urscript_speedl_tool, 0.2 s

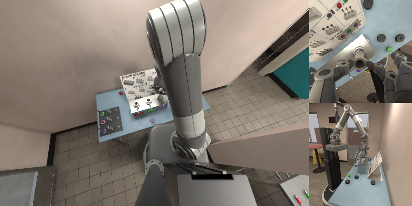R 53 712 459, 2 100 -1, 92 -3 -39, 34, tips 0 -32 175, 30 94 176, 0 26 177, -30 98 176. Base. Head 0 63. Camera 944, 0 89 45, 100 0 0

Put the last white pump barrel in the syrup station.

speedl(in_tool([0.002, -0.002, 0.128, 0.00, 0.00, 0.00]), a=5)
rq_move(222)
set_thumb([0.000, 0.000, 0.000])
set_index([0.000, 0.000, 0.000])
set_middle([0.000, 0.000, 0.000])
set_ring([0.000, 0.000, 0.000])
set_base([0.000, 0.000, 0.00])
set_head([0.00, 0.00])
